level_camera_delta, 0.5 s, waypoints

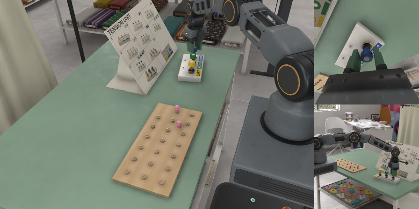R 148 622 1169, 0 100 0, 82 0 57, 35. Base. Camera 701, -3 63 77, 100 4 0

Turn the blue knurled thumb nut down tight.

R500500500501370499500 B500500500
